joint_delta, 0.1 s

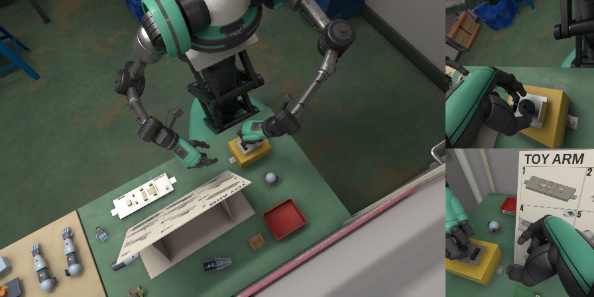R joints -11 33 28 130 74 -73 20, 404 -260 153, 1 65 -76, 100 -1 0, 26, tips 15 18 124, 15 75 125, 6 43 74, -10 40 66, -21 39 60. L joints 85 12 -89 78 113 -76 -78, 409 -95 104, 1 0 -100, 74 67 0, 31, tips 15 -24 124, 24 -70 126, 7 -70 126, -10 -41 66, -21 -39 60. Torso joints 227. Base. Camera 789 -367 1070, -38 15 -91, 49 87 -6

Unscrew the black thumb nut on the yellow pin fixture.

R500500501500501500500499t500500500i500500500m500500500r500500500l500500499 L514388486358515329249490t500495500i500507500m500505500r500500500l501500499 B500500500
